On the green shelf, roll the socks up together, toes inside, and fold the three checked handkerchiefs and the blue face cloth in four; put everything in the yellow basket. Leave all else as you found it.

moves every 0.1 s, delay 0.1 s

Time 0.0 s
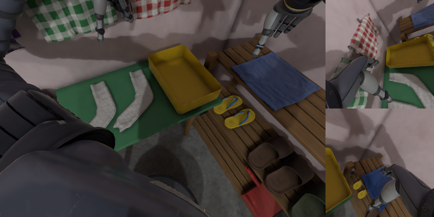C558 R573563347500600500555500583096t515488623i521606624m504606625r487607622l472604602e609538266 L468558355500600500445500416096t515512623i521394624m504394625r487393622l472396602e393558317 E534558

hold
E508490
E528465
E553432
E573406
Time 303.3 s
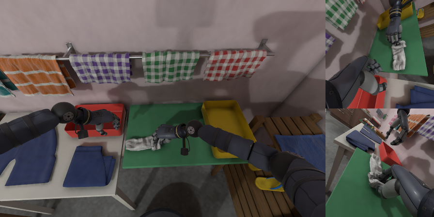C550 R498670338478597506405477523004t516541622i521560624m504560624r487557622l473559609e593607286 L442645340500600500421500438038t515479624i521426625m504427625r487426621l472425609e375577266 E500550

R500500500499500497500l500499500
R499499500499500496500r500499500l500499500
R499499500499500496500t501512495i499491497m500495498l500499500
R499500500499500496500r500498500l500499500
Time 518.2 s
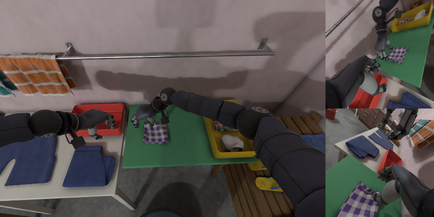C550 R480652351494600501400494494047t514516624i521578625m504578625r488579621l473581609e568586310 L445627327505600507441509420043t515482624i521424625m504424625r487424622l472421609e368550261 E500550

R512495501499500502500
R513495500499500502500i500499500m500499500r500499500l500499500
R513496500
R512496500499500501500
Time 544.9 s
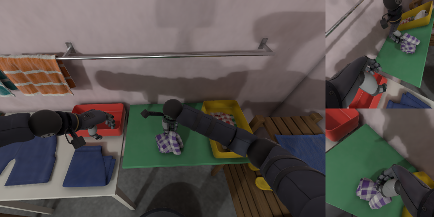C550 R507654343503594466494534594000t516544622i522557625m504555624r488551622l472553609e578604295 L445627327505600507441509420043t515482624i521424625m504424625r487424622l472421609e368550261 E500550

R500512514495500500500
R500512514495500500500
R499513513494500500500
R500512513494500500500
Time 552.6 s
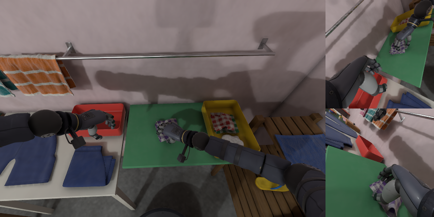C550 R503667343467591524426459554044t515517624i521576625m504576625r488576622l472578609e601608278 L445627327505600507441509420043t515482624i521424625m504424625r487424622l472421609e368550261 E500550

hold
hold
R501501501
R501502502500501500500
R500502501
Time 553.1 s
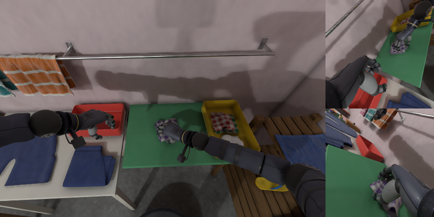C550 R504668344467591524426459554044t515517624i521576625m504576625r488576622l472578609e600608278 L445627327505600507441509420043t515482624i521424625m504424625r487424622l472421609e368550261 E500550

R500501500
hold
R500501500
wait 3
R499501500
R497501499
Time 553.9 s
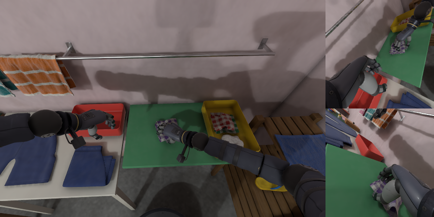C550 R503668344468591524427460555043t515518624i521576625m504576625r488576622l472578609e600609278 L445627327505600507441509420043t515482624i521424625m504424625r487424622l472421609e368550261 E500550

R495501499
R494500498t501499501
R494501498
R494501498
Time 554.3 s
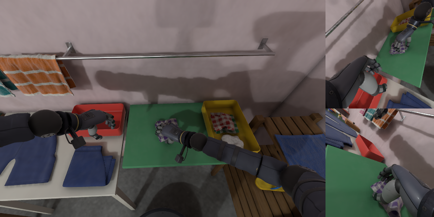C550 R501668343468591524427460555043t514518624i521576625m504576625r488576622l472578609e599610277 L445627327505600507441509420043t515482624i521424625m504424625r487424622l472421609e368550261 E500550

R494502498t502499500
R493502498
R493501498
R493501498t502498500
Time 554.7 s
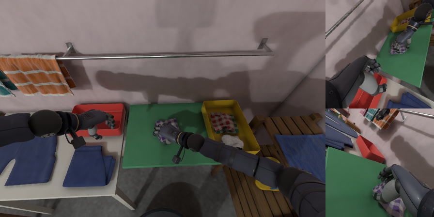C550 R498668343468591524427460555043t515518624i521576625m504576625r488576622l472578609e596612277 L445627327505600507441509420043t515482624i521424625m504424625r487424622l472421609e368550261 E500550

R494502498
R494502498t501498500
R494502498500500501500
R493502498
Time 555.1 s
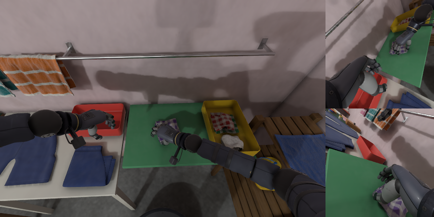C550 R496668342467591524427460555043t515518624i521576625m504576625r488576622l472578609e594613276 L445627327505600507441509420043t515482624i521424625m504424625r487424622l472421609e368550261 E500550

R493502500
R493502501t502497501
R494502502
R494503503
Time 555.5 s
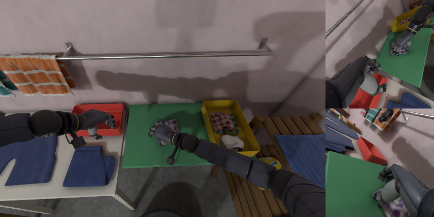C550 R493668342467591524427459555043t515518624i521576625m504576625r488576622l472578609e592615276 L445627327505600507441509420043t515482624i521424625m504424625r487424622l472421609e368550261 E500550

R495503504
R497502505
R498502506
R499502505t500499500
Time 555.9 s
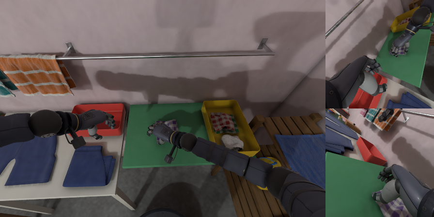C550 R491668343467591524427459555044t517517625i521576625m504576625r488576622l472578609e590615278 L445627327505600507441509420043t515482624i521424625m504424625r487424622l472421609e368550261 E500550

Rt499499500
Rt498499500
R500502501t497499500
hold
R500501501
R500499501t497498500
R500495501500500499500
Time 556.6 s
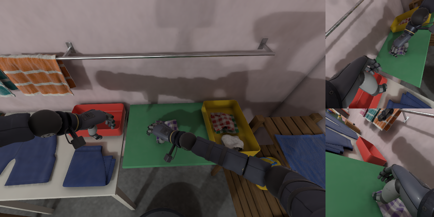C550 R491668344467591524427459555044t516517625i521576625m504576625r488576622l472578609e590614278 L445627327505600507441509420043t515482624i521424625m504424625r487424622l472421609e368550261 E500550

R501491500500500498500
R502487500499499498500t501501500
R504486501499497497500
R506486503498494497500
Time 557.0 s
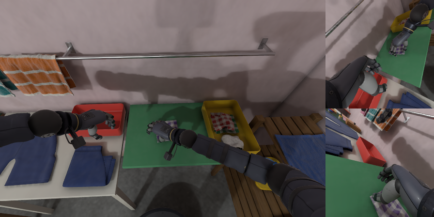C550 R491664344469592523425462554045t514516625i521576625m504576625r488576622l472578609e591613280 L445627327505600507441509420043t515482624i521424625m504424625r487424622l472421609e368550261 E500550

R509487504498490496500
R512487505498487496500t500502500
R512489504497487496500t500501500i500499500
R512491504497489496500e503448535
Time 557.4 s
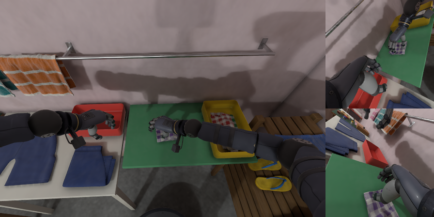C550 R496658345472595516415468542044t515518625i521576625m504576625r488576622l472578609e597598292 L445627327505600507441509420043t515482624i521424625m504424625r487424622l472421609e368550261 E500550

R513492506498491496500e500454527
R514494507498492496500e499468517
R512495506498491497500e500487506
R511495506498491497500t500501500m500499500r500499500l500499500
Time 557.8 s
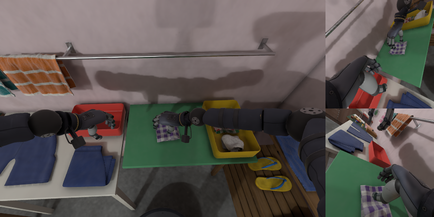C550 R502656348477597509408475531043t515518625i521575625m504576625r488576622l472578609e597579304 L445627327505600507441509420043t515482624i521424625m504424625r487424622l472421609e368550261 E500550

R516495508499489497500
R522497511499486497500
R525499514499485497500
R525500515500485497500i500499500
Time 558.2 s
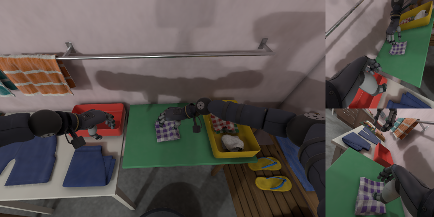C550 R510654352480598504403479514042t515518625i521575625m504575625r488576622l472578609e598582302 L445627327505600507441509420043t515482624i521424625m504424625r487424622l472421609e368550261 E500550

R526501516500485496500
R526501516500485496500
R521500513500487497500
R516500509500491498500
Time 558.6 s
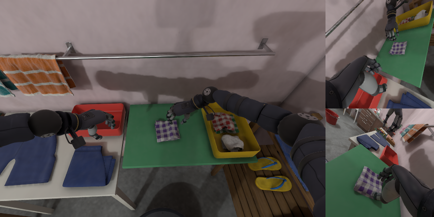C550 R521654359484599499402484492041t515519625i521574625m504575625r488576622l472578609e594584303 L445627327505600507441509420043t515482624i521424625m504424625r487424622l472421609e368550261 E500550

R509500505500495498500
hold
hold
hold
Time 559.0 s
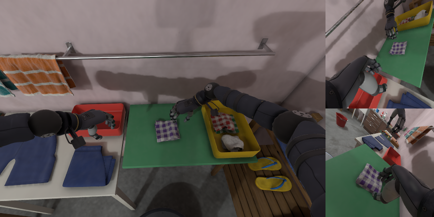C550 R524654361486599498402486485041t515519625i521574625m504575625r488576622l472578609e591583305 L445627327505600507441509420043t515482624i521424625m504424625r487424622l472421609e368550261 E500550

hold
Re502499501 L500499500e499503498
Re504501502 Le499506497
R500499500e506504501 Le499508496
R500498500e506506500 Le498510495
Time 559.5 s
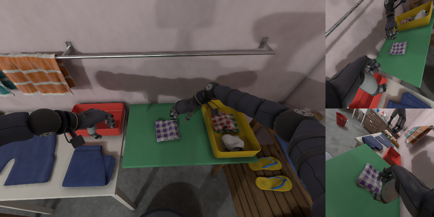C550 R524653361486599498402486485041t515519625i521574625m504575625r488576622l472578609e592582305 L445625327505600507441508420043t515482624i521424625m504424625r487424622l472421609e368549260 E500550

Re506507500 Le498512495
Re507508501 Le498513495
Re507509501 Le498515494
Re506510500 Le498517494
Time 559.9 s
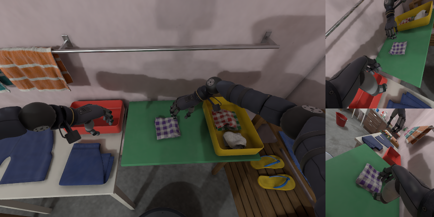C550 R524645361486599499402486485041t515519625i521574625m504575625r488576622l472578609e595578306 L445618327505600507441509420043t515482624i521424625m504424625r487424622l472421609e368547258 E500550

Re506509500 Le499515495
Re506510501 Le499515496
Re505511501 Le499517496
Re505510500 Le499517496
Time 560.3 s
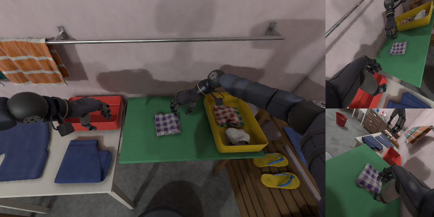C550 R524637361486599499402486485041t515519625i521574625m504575625r488576622l472578609e597574306 L445609327505600507441509420043t515482624i521424625m504424625r487424622l472421609e367546256 E500550

R500500500e504508500 Le499514497
Re503507500 L500500500e500511498
Re502506500 Le500509499
R501501500e501505500 L500501500e500507499
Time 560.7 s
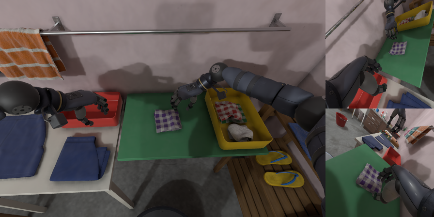C550 R524629361486599499402486485041t515519625i521574625m504575625r488576622l472578609e599570306 L445601327505600507441509420043t515482624i521424625m504424625r487424622l472421609e367544254 E500550

Re501503500 Le500505500
hold
hold
hold
